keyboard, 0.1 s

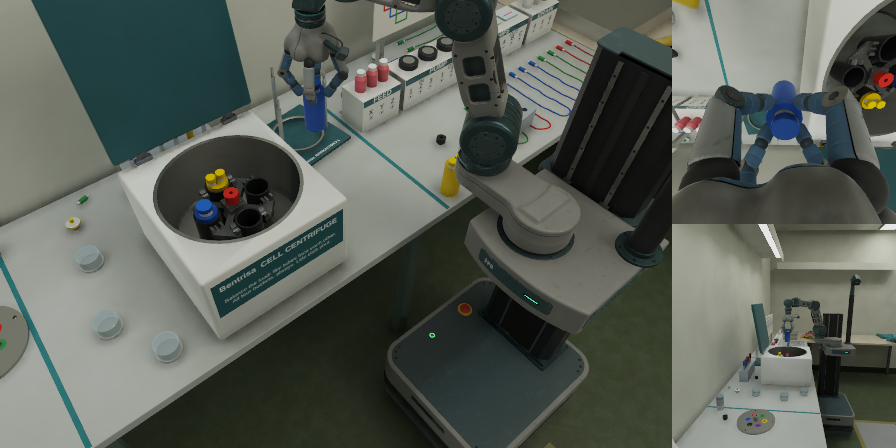R -56 702 960, 0 100 0, -100 0 9, 42, tips 0 -30 156, 30 0 157, 0 31 157, -31 0 157. Base. Camera 1053, -1 77 64, 100 1 0

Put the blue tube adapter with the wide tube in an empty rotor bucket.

> x15 B 25 0 0.0
